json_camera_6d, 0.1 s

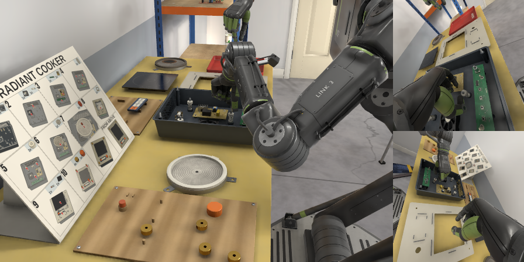R 149 -333 1276, -1 88 47, -68 34 -65, 6, tips 15 32 125, 16 61 125, 6 43 74, -10 41 66, -22 39 59. L 102 -69 1078, 1 88 48, 22 46 -86, 14, tips 17 -26 107, 17 -68 108, 7 -44 74, -10 -41 65, -22 -40 59. Base. Camera 506, 0 -88 -47
{"right": {"position": [0.149, -0.333, 1.276], "rotation": [0.735, 0.321, -0.597, -0.678, 0.340, -0.652], "gripper": 0.006, "thumb": [0.015, 0.032, 0.125], "index": [0.016, 0.061, 0.125], "middle": [0.006, 0.043, 0.074], "ring": [-0.010, 0.041, 0.066], "little": [-0.022, 0.039, 0.059]}, "left": {"position": [0.102, -0.069, 1.078], "rotation": [0.975, -0.110, 0.192, 0.221, 0.463, -0.858], "gripper": 0.014, "thumb": [0.017, -0.026, 0.107], "index": [0.017, -0.068, 0.108], "middle": [0.007, -0.044, 0.074], "ring": [-0.010, -0.041, 0.065], "little": [-0.022, -0.040, 0.059]}, "base": [0.000, 0.000, 0.000]}

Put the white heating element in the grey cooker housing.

{"right": {"position": [0.149, -0.333, 1.276], "rotation": [0.735, 0.322, -0.597, -0.678, 0.341, -0.652], "gripper": 0.006, "thumb": [0.015, 0.032, 0.124], "index": [0.015, 0.062, 0.125], "middle": [0.006, 0.043, 0.074], "ring": [-0.010, 0.040, 0.066], "little": [-0.021, 0.039, 0.060]}, "left": {"position": [0.101, -0.074, 1.075], "rotation": [0.975, -0.110, 0.191, 0.221, 0.461, -0.859], "gripper": 0.014, "thumb": [0.017, -0.026, 0.106], "index": [0.017, -0.068, 0.108], "middle": [0.007, -0.044, 0.074], "ring": [-0.010, -0.040, 0.066], "little": [-0.021, -0.039, 0.060]}, "base": [0.000, 0.000, 0.000]}
